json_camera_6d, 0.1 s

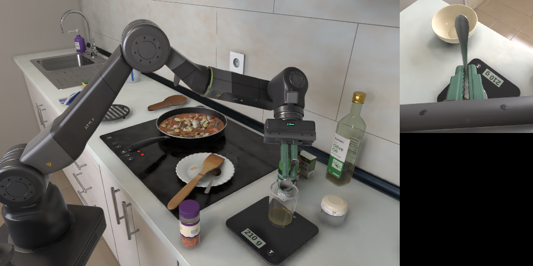R 200 88 664, -10 93 -36, -99 -6 12, 5. Camera 573, -1 -88 -47
{"arm": {"position": [0.200, 0.088, 0.664], "rotation": [-0.093, -0.372, -0.924, -0.991, -0.057, 0.123], "gripper": 0.005}}

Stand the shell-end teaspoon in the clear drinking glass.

{"arm": {"position": [0.202, 0.106, 0.681], "rotation": [-0.092, -0.371, -0.924, -0.991, -0.058, 0.122], "gripper": 0.006}}
